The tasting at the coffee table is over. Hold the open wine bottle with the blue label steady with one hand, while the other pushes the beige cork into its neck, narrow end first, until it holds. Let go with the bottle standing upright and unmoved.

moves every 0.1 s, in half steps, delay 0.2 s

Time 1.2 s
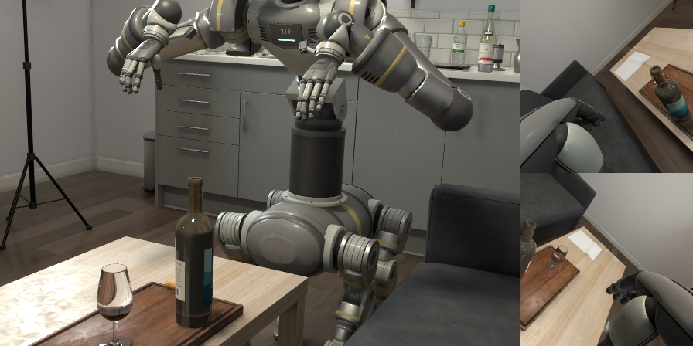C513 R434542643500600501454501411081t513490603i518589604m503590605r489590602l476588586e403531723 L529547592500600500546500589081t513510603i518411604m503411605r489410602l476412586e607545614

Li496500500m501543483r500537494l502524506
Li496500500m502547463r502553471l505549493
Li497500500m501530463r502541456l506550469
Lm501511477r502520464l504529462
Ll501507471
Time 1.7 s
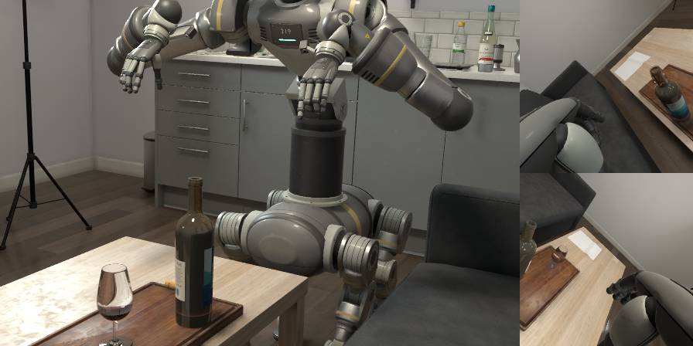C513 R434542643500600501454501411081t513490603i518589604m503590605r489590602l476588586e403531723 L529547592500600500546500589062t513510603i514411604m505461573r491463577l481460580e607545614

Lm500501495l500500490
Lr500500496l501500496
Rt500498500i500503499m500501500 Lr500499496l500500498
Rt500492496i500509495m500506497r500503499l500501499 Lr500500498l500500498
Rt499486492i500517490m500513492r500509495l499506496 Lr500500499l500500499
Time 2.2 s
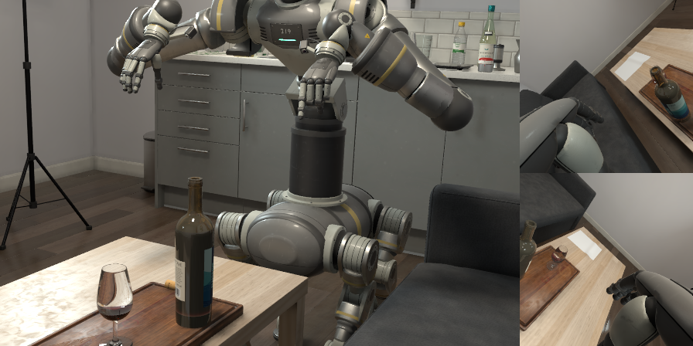C513 R434542643500600501454501411081t512489603i518590604m503590605r489590602l476588586e403531723 L529547592500600500546500589061t513511603i513411604m505463563r491467557l482468551e607545614

Rt500483488i500517488m500517489r500515490l499509493 Lr500500499
Rt499486489i500514489m500512491r500515489l498515486
Ri500509491m500510492
Rt500497497i500504496r500508494l499508492
Rt501499499
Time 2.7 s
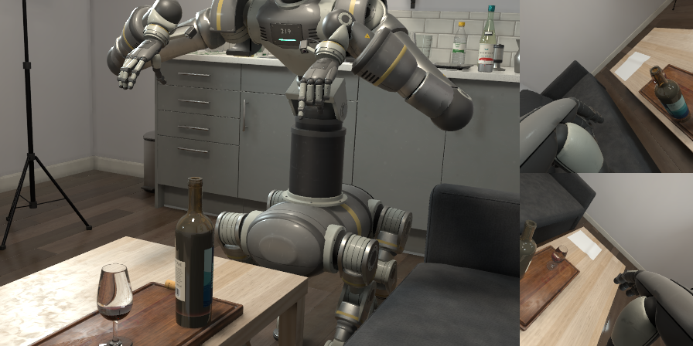C513 R434542643500600501454501411081t512470590i518609591m503608593r489607591l475599577e403531723 L529547592500600500546500589061t513511603i513411604m505463562r492467556l482468550e607545614

Rm500501499l499503496
Rl499503496e493482505
Re487460512
R500500500e484450515
Re487452512
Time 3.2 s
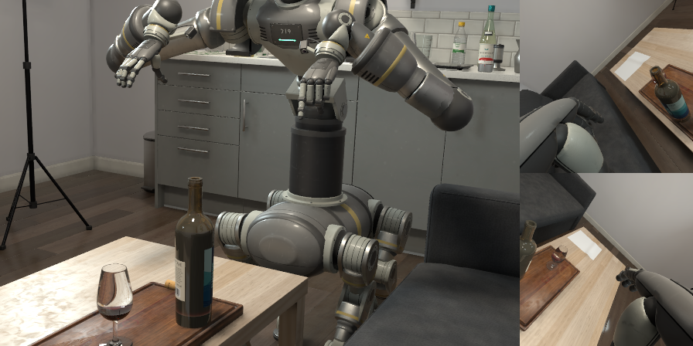C513 R434542643500600501454501411081t512469589i518611590m503611591r489611588l474604572e402527724 L529547592500600500546500589061t513511603i513411604m505463562r492467555l482468550e607545614

Re489456511
Re491458510
Re492462507
R499500498t500501501i500497502m500499501r500498501l501498502e494466507 L498500501t500499500i500501500
R496512491496500495500t500504504i500494505m500495504r500495504l502496505e497480510 L484510504t500496501i500504501e492500497
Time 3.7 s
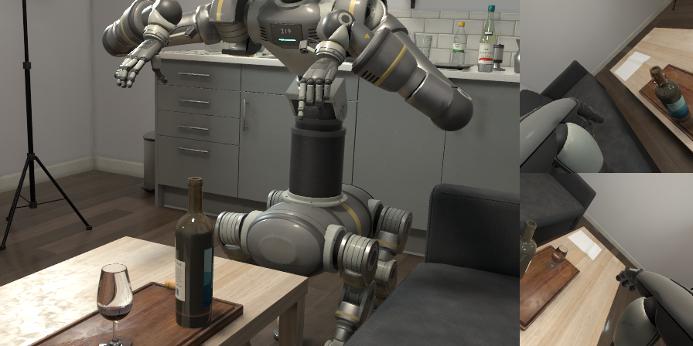C513 R434542643500600501454501411081t512469589i518611590m503611591r489611588l474604571e399516727 L529547592500600500546500589061t513511603i513411604m505463562r492467555l482468550e607545614

R489526483492502490500i500493505r500495504 L467524509t500493501i500507501e483500490
R483540474490504485500t500504503i500494504m500495504r500495504 L446542516t500490501i500509501e461518488
R480548467487506479500t500503502m500496503r500496503 L428554519t500489500i500510500
R480548467484506476500 L420558522t500489500i500510500
R481544469482506477500t500502502m500498502 L421558524t500489500i500511500
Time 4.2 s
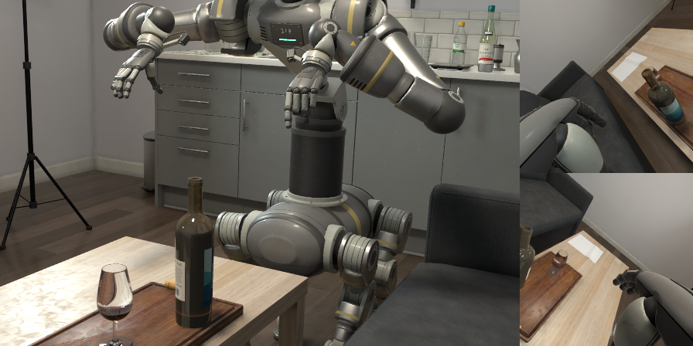C513 R431550637511599493451499413081t513474593i518603595m503605596r489605593l476600576e399515730 L518555595500600500546499589045t513500605i513422605m505463562r492467555l482468550e599550612

R482542471483506479500t501500500m500499500 L421558524t500493500i500506500
R482542473484506476500t500507504i500495503m500497501 L420560522t500495500i500506500
R483540474484506476500t500501500i500500501m500499500 L420560522t500497500
R484538476482506477500t500504502i500499500m500499500 L421560524t500499500e438526517
R486538476483506479500t500496498i500502499m500501500 L421560524t501487498i501513498m500500499r500499499l500499499e440522516
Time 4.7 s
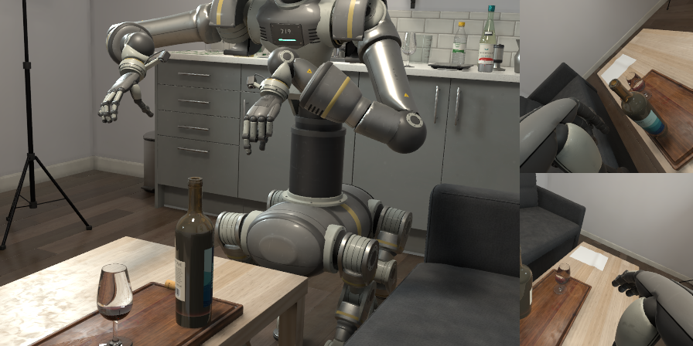C513 R427561629531592477446497416081t513478596i518600597m503602597r489603594l476600576e401518734 L496571601500600500546500589028t513489604i513433605m505463562r492467555l482468550e579561615

R486540476485506478500t500498499i500500499 L420558522t500499500i500501500m501500500r500499500l500499500
R484540476484506476500t500504503i500496502m500499501 L420560522498502501500
R483538474482506477500t500513506i500492503m500496501 L423560523t499505501i499494501m500500501
R486538476482506477500t500498499i500502499m500501500 L426562524l500501500
R486540476484506476500t500495497i500505498 L428568521
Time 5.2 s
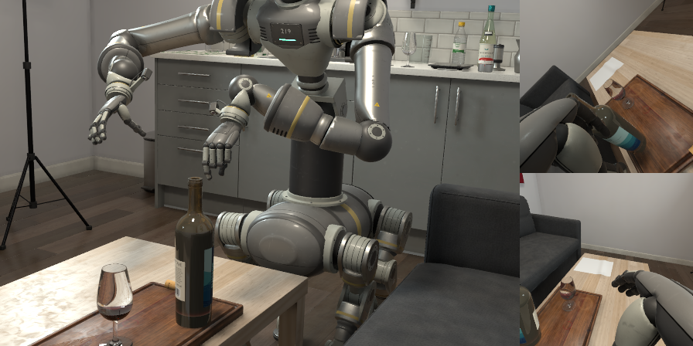C513 R424571622548579461441496419081t513481598i518597598m503601598r489603594l476600576e402524734 L475587607500600499547500588025t513487604i513435605m506463562r492466555l482467550e562567621

R485542474485506478500 L434574518e450510525
R484544472485506478500 L440578516e456508524
R484548472484506476500 L449584512e462510528
R484550472484506476500 L460590512e467510531
R483554470483506479500 L471596509e473510530
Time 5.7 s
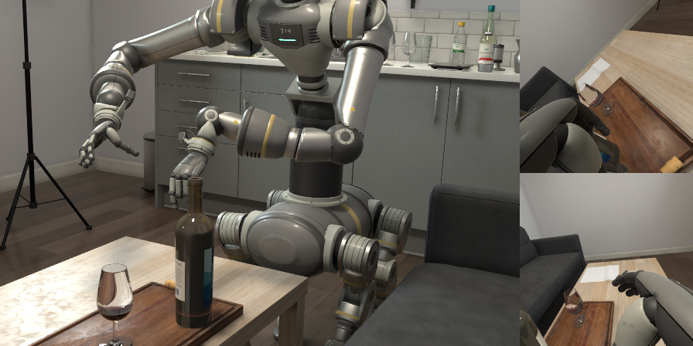C513 R420583614561560448436498423081t513476596i518602596m503603597r489603594l476600576e404532729 L457608612501600499547500588026t513487605i513435605m505463563r492466555l482467550e548570629

R481558469483506479500e500508437 L481598506e479508528
R484560476489504483500e508520445 L490590502
R493558483494502490500e512524456 L497576499
R496546491 L500558500
R498536496 L501544502
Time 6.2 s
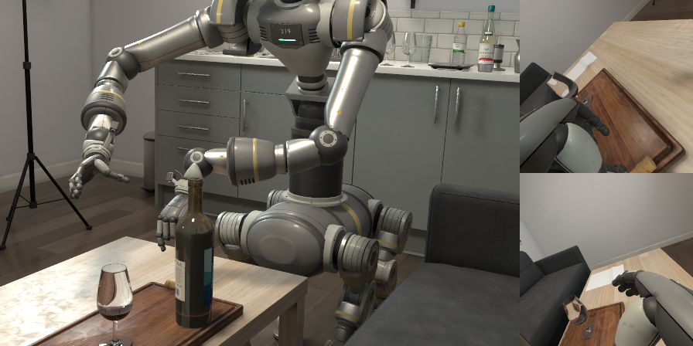C513 R416597607567542439433500426081t513476596i518602596m503603597r489603594l476600576e405535714 L453632613500600499547500588026t513487605i513435605m505463563r492466555l482467550e542571636

R500522500 L500524500
hold
hold
hold
L501516502t500498500i500501500
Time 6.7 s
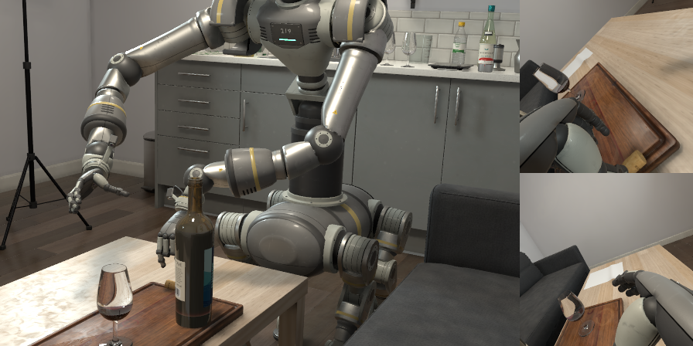C513 R416602606567542439433500426081t513476596i518602596m503603597r489603594l476600576e406537711 L453638613500600499547500588026t513487605i513435605m505463563r492466555l482467550e540572638

L502534504t500495500i500504500
L503544503t501488498i501511498m500500499r500500499e486498503
L501544502t500499500i500501500r500501500e481492495
L500540500t500496500i500503500e478488494
L500534500503500501500t499503501i499497501e478488498
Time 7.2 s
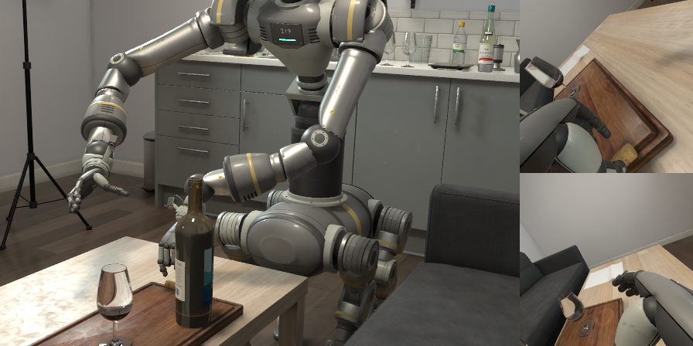C513 R416602606567542439433500426081t513476596i518602596m503603597r489603594l476600576e406538711 L453647614500600499547500588014t513480604i513442604m505463562r492466555l482468550e537571639

L499524498t500501500m500500501e482490499
L500518500500500500500e487494499
Le493498499
hold
hold
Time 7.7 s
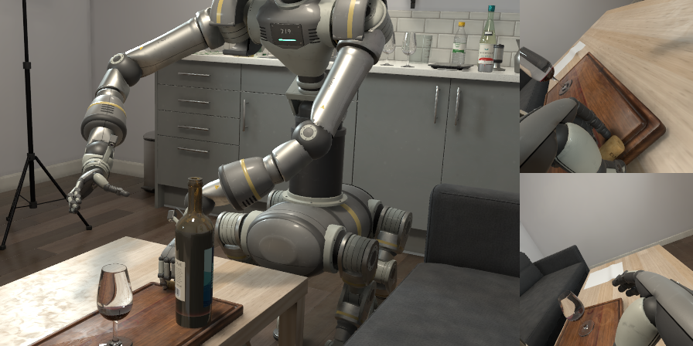C513 R416602606567542439433500426081t513476596i518602596m503603597r489603594l476600576e406538711 L453653614500600500547500588018t513482604i513439605m505463563r492467555l482468550e533569638

hold
Lt500498500i500502500
Lt500495500i500505500
Li500506500
Lt500496500i500506500e498496494
Lt500496500i500506500
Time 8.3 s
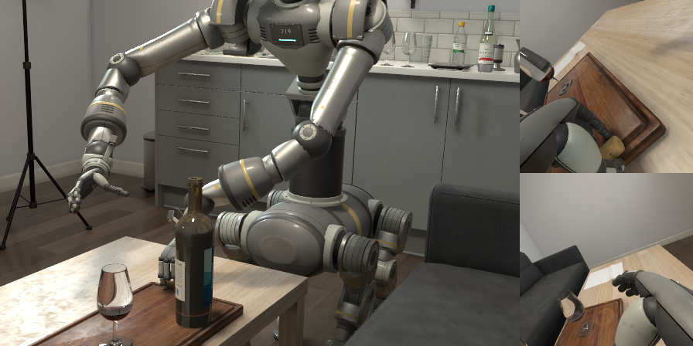C513 R416602606567542439433500426081t513476596i518602596m503603597r489603594l476600576e406538711 L453653614500600500547500588013t513479604i513442606m505463563r492467555l482468550e533569638

Lt500496500i501506500
Lt500499500i500502500
Lt500497499i501506498m500500499
Lt500492498i501510497m500500497r500500498l501499498
Lt501488497i502513496
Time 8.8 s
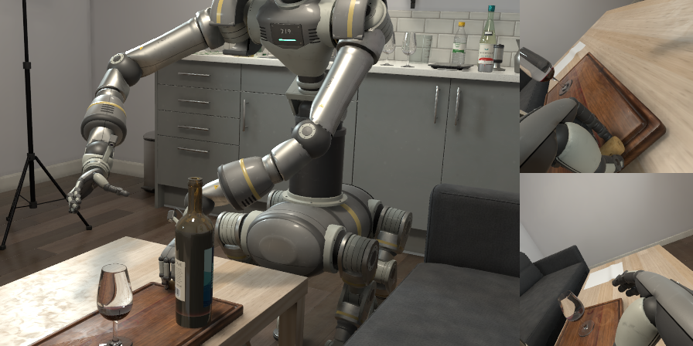C513 R416602606567542439433500426081t513476596i518602596m503603597r489603594l476600576e406538711 L453653614500600500547500588009t513477605i513446606m505463563r492467555l482468550e533569638

Lm500500497r500500497
Lt501487496i502512496m500500497l500500498
Lr500500498e498496494
Lm500500497r500500498l500500498
hold
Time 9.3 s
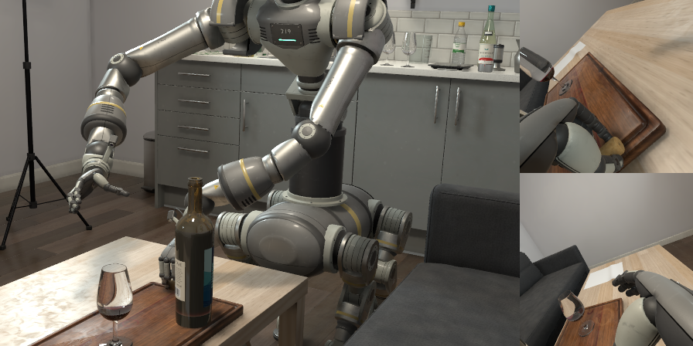C513 R416602606567542439433500426081t513476596i518602596m503603597r489603594l476600576e406538711 L453653614500600500547500588007t513475604i513448605m505463558r492467552l482467547e533568637

Lm500500497r500500498l501499498
hold
L500496500t502488497m500500498r500500498l500499498
L500480500
L501458497501500502500m500499498r500499498l500500498
L507428495506500510500
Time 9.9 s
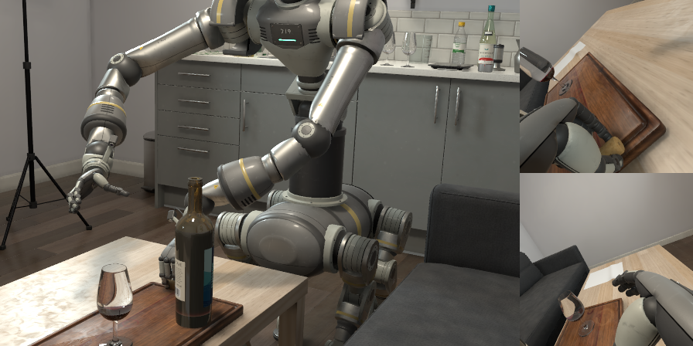C513 R416602606567542439433500426081t513476596i518602596m503603597r489603594l476600576e406538711 L453652614500600500547500588008t513476604i513448605m505463554r492467549l482466544e534568636

L512406493511498521500e575494441
L520404485514498529500e586490441
L527414481517498532500e591490452
L534424478518498534500r500499499l500499500e591490463
L536430477516498534500e589486470
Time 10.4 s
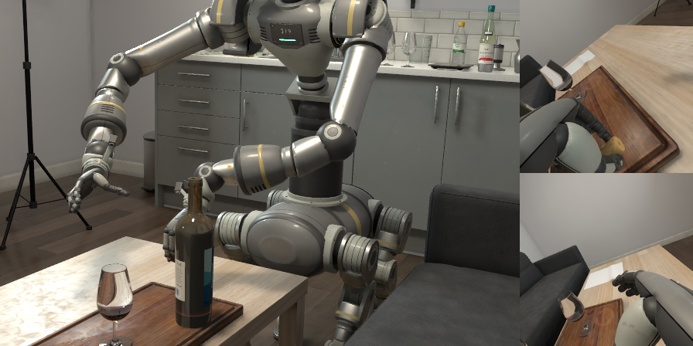C513 R416602606567542439433500426081t513476596i518602596m503603597r489603594l476600576e406538711 L456631612483598508546501589008t513476604i513448605m505462553r492466548l482466543e554567623

L537438474516498534500
L540444471518498534500
L542450470518498534500r499499500
L543452472516498534500
L541452473516500534500
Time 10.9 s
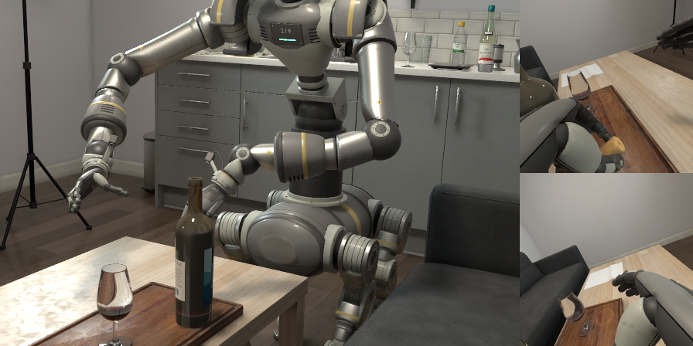C513 R416602606567542439433500426081t513476596i518602596m503603597r489603594l476600576e406538711 L465613605453586522544500590008t513476604i513448605m505462553r492465547l482465543e577563617

L540454471518500534500
L540456471518498534500
L541458473518498534500
L540456471516498534500
R504500498 L540456471516498534500
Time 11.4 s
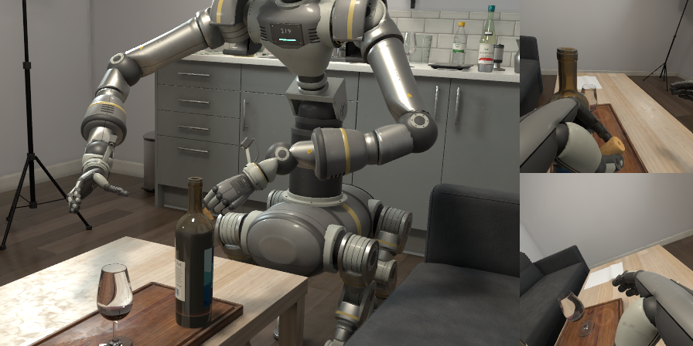C513 R416602606567542439433500426081t513476596i518602596m503603597r489603594l476600576e406538711 L476600598429562534543500591008t513476604i513448605m505462553r491464547l482465543e594557617

R521504489 L541456473516498534500
R545508477 L540456471518498534500
R570514465 L540456471517498532500
R586516456 L542452470515498533500
R594518451 L542450470516498534500
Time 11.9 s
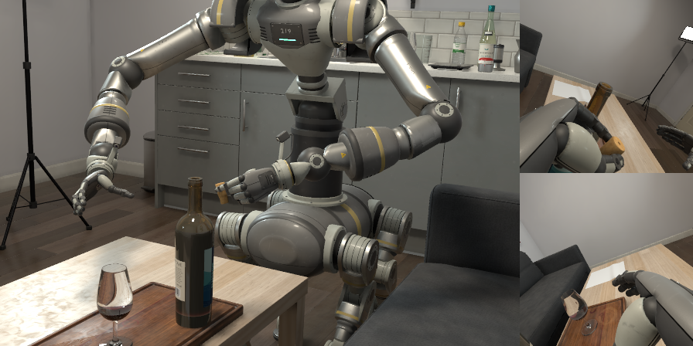C513 R423603603567542439433500426081t513476596i518602596m503603597r489603594l476600576e410544710 L486586590413531539541498591008t513476604i513448605m505462553r491464547l482465543e605551618

R593520452 L541448468516498534500e523486504
R588526451 L536444462518498534500
R582532452 L528440458518498534500
R568534455500502500500 L500444457515498531500
R554538463 L471460460512498525500
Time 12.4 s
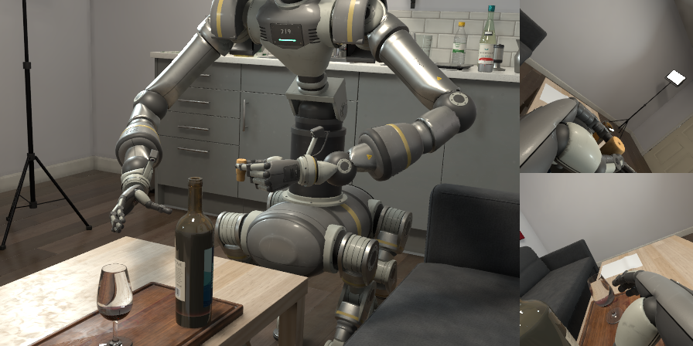C513 R448609590567542439433500426081t513476596i518602596m503603597r489603594l476600576e432568706 L496571581408496540540497592008t513476604i513448605m505462553r491464547l482465543e611546617

R537534470 L452478472509498518500
R526526479 L455494484504500509500
R513514490 L472498494
hold
hold
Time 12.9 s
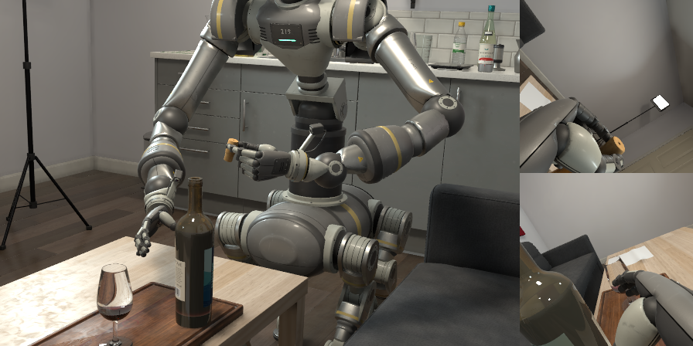C513 R460618582567542439432500426081t513476596i518602596m503603597r489603594l476600576e441572698 L489563573410477538540496592008t513476604i513448605m505462553r491464547l482465543e601550614

hold
hold
hold
R513508488t500503502i500496502m500496502r500497502l500497503 L481502495
R525518477t500505503i500495503m500494503r500495503l500495504 L461502490500498500500
R531524470i500495503m500495503r500495503l500495504 L449502486498498501500
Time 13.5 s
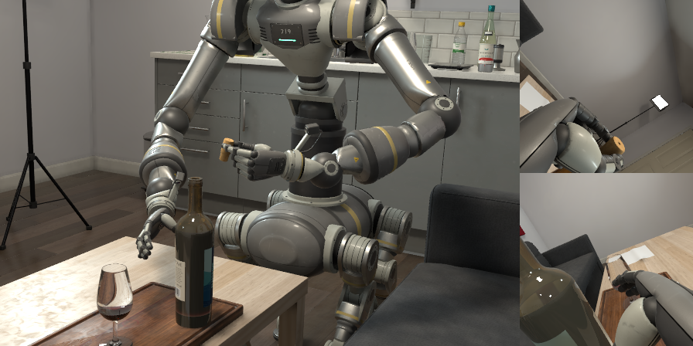C513 R461619581567542439432500426081t513477596i518601597m503602598r489603594l476599577e442572697 L487563573410478538540496592008t513476604i513448605m505462553r491464547l482465543e600550613

R531528470i500497503m500496503r500496503l500495504 L449504486
R528526473i500497503m500497503r500496503 L457512490497500499500
R523524478t500501501i500497502 L471522492
R517518484t500502501 L485522495
R511512489501500502500i500498501m500498500 L496518500
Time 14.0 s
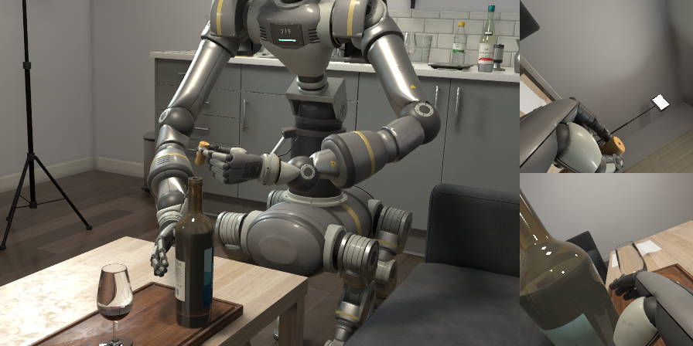C513 R468625574567542439432500426081t513482599i518595601m503596603r490596599l476592582e447570685 L475565570410478538539498592008t513476604i513448605m505462553r491464547l482465543e588554611

R505506496t500506502i500496501m500497500 L500510500
R502502499t500501501i501500500m500500499 L500504500
Ri500501499m500501500
hold
Rt500501501i500499501m500500501r500498501l500498501
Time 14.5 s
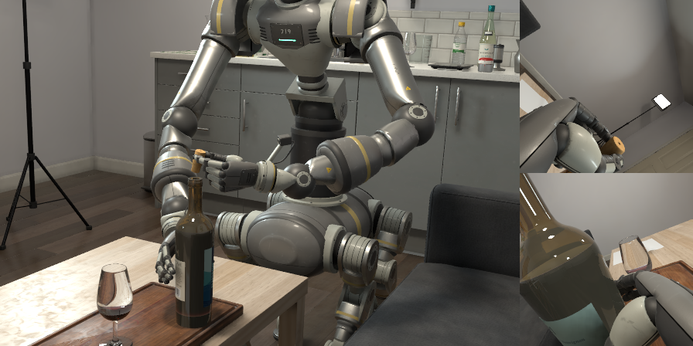C513 R470627572567543439432500426081t513484601i518594602m503595602r490595599l476592583e448569682 L474568569410478537539498592008t513476604i513448605m505462553r491464547l482465543e586554611

R500500500t500505502i500496502m500496502r500495503l500496503
Rt500506503i500495503m500495503l500496503
Rt500506503i500495503m500495502r500495502l500496503
Ri500496502m500495501r500494500l501496502
Rt500504501i500496501m500494500r500495500l501497502
Rr500495500
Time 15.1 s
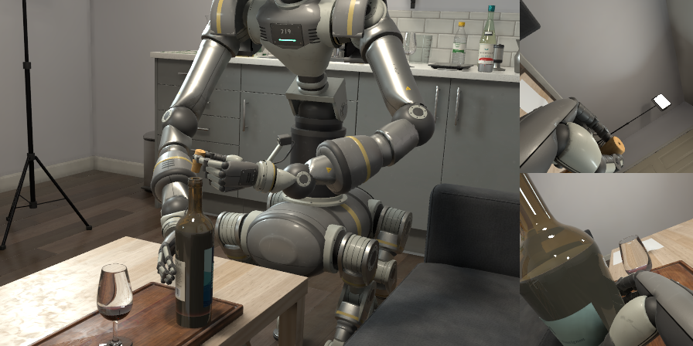C513 R470627572566543439432500426081t513490604i518589604m503590605r490589602l476587586e449570682 L474568569410478537539498592008t513476604i513448605m505462553r491464547l482465543e586554611

Ri500495500m500495500r500495500
Rt500504500i500494500m500495500r500495500l500499501
Rt500506500i500494500m500495500r500495500l500497502
Rt500502500i500497500m500495500r500495500l500496502
Ri500500501m500499500r500495500l500496502
